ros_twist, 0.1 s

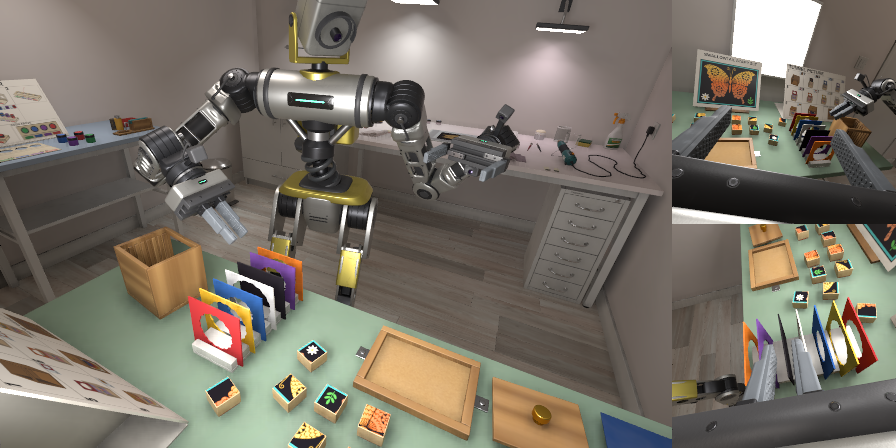R 457 -27 179, 16 74 -65, 98 -22 0, 18. L 261 350 300, 86 -51 -7, -51 -86 3, 110. Base. Camera 943 281 501, -86 -21 -47, -26 97 5

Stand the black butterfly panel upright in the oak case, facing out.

right_twist: {linear: {x: -0.002, y: 0.034, z: -0.035}, angular: {x: 0.00, y: 0.00, z: 0.00}}
right_gripper: {position: 0.018}
left_twist: {linear: {x: 0.000, y: 0.000, z: 0.000}, angular: {x: 0.00, y: 0.00, z: 0.00}}
left_gripper: {position: 0.110}
cmd_vel: {linear: {x: 0.000, y: 0.000}, angular: {z: 0.00}}
